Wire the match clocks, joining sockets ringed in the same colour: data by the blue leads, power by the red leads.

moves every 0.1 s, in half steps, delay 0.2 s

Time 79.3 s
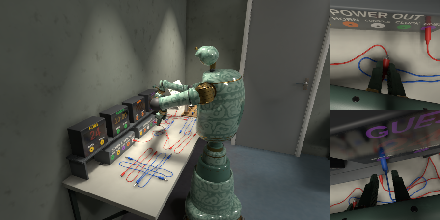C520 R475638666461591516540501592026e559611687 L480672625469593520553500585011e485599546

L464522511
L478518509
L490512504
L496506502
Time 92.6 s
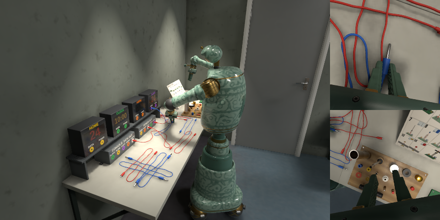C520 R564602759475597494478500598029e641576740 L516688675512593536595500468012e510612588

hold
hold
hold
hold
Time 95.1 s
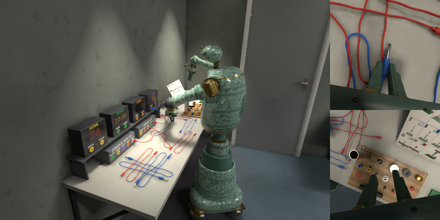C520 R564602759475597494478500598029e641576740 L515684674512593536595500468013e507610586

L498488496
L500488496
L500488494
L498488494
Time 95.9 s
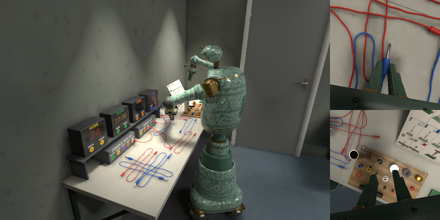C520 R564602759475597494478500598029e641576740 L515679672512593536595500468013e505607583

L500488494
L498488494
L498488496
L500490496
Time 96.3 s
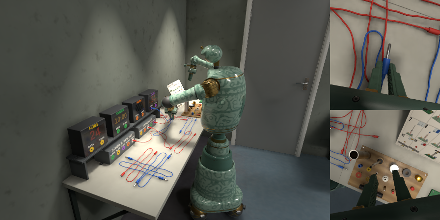C520 R564602759475597494478500598029e641576740 L514677671512593536595500468013e504606582

hold
hold
hold
L502506504
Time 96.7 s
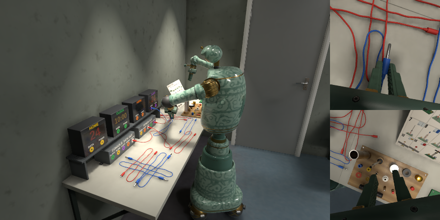C520 R564602759475597494478500598029e641576740 L514676670512593536595500468013e503605581

L504516508
L506530514
L507542520
L508540518
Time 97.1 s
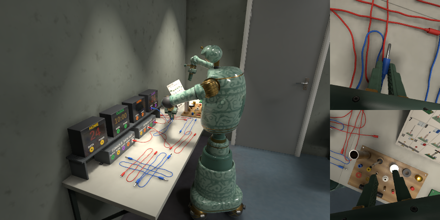C520 R564602759475597494478500598029e641576740 L514678672512593536595500468013e504606582

L506534512
L502524506
L502514502
hold
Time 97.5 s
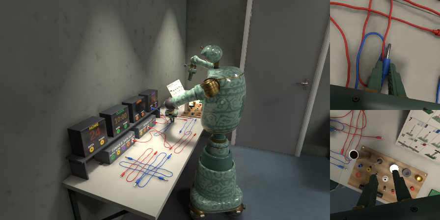C520 R564602760475597494478500598029e641576740 L515686675512593535595500468013e509611586

L500502498500500500510
L500502498500500500505
hold
hold
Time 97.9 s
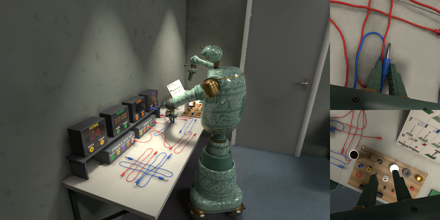C520 R564602759475597494478500598029e641576740 L516687675512593536595500468022e509612587

hold
L500498498
L502494498
L508494496
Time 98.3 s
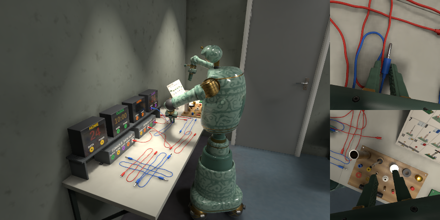C520 R564602759475597494478500598029e641576740 L516687675512593536595501468018e509612587

L514496494
L516498492
L516500494
L512500496
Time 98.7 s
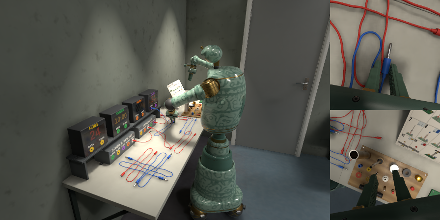C520 R564602759475597494478500598029e641576740 L518687674512593536595500468018e509612586

hold
hold
hold
L500492498
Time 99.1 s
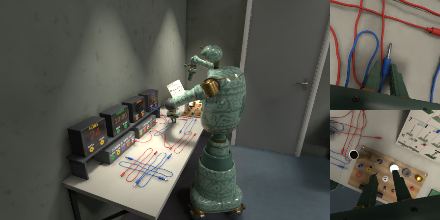C520 R564602759475597494478500598029e641576740 L519687674512593536595500468018e509612585

L498484492500502500497
L493480478500504500500
L485484462500506498500e475484465
L483492450500510498500
L483500448500510500500
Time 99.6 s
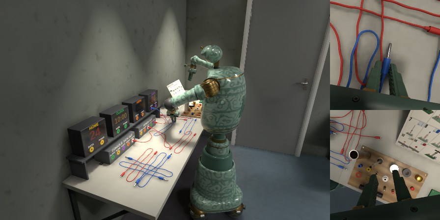C520 R564602760475597494478500598029e641576740 L519684672512593536594501466016e507611583

L487512462500508500500
L493520480500504500497
L498520492
L500516496
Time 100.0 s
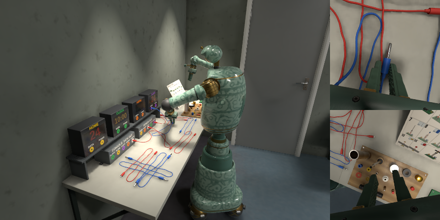C520 R564602759475597494478500598029e641576740 L515684662515592535592500460016e503609574

hold
L500502500
L500500500500500500485
hold
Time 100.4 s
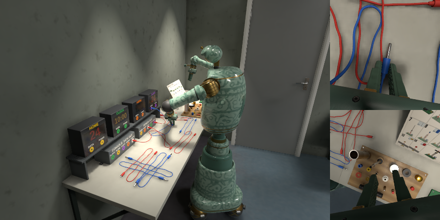C520 R564602759475597494478500598029e641576740 L515688661515592535592500460015e503611574

L500500498
L504500490500492500500
L509500476498482500500
L513498462498472500500
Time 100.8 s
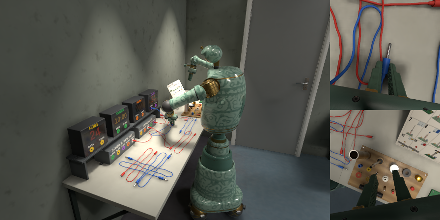C520 R564602759475597494478500598029e641576740 L515688661515592535592500460013e503611574

L517498454500466500500
L517498456500466500500
L513498464500472500500
L509498480500484498500
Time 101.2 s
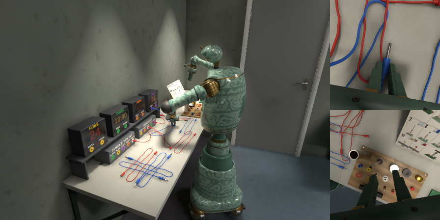C520 R564602759475597494478500598029e641576740 L517688654508593537597500477013e502611566

L504500492500494498513
hold
hold
hold
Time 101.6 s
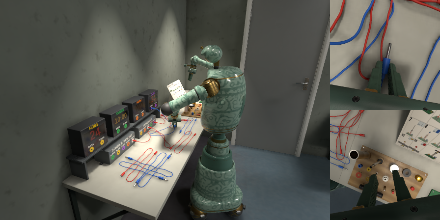C520 R564602759475597494478500598029e641576740 L519687649504592538600500490025e502613561

L500498500
L500492500
L500484502
L502474508
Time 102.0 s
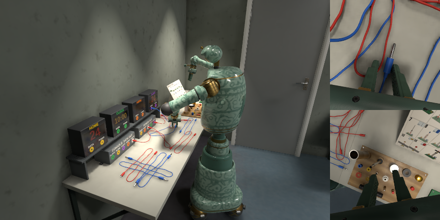C520 R564602759475597494478500598029e641576740 L519687649504592538600500491026e502613561

L504466514
L503464524
L505468530
L505478526
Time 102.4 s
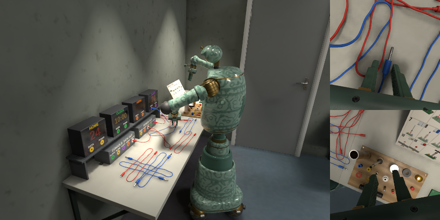C520 R564602759475597494478500598029e641576740 L519683650504592538600500491026e501610562

L504484516
L502492506
hold
L500500500
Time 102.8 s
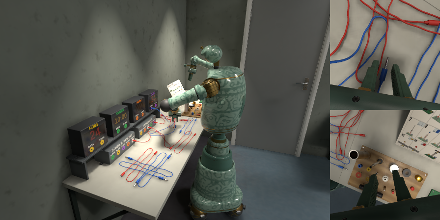C520 R564602760475597494478500598029e641576740 L520677656504592538600500490026e500608567

hold
L502500500498502500497
L506508506498504500500
L512520512500506500497
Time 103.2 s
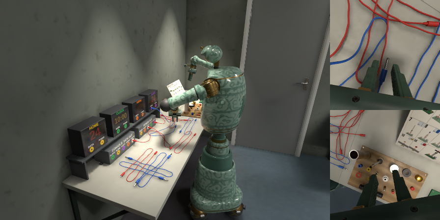C520 R564602759475597494478500598029e641576740 L520677656504592538600499490025e500608567

L518534514500508500500
L516540514500508502500
L512534510
L504522502
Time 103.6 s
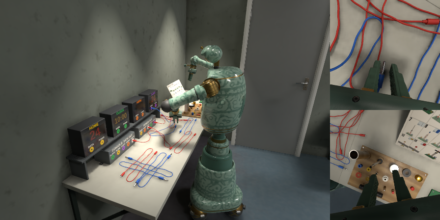C520 R564602759475597494478500598029e641576740 L522681659506593537599499486020e502610571

L500510500
hold
hold
hold
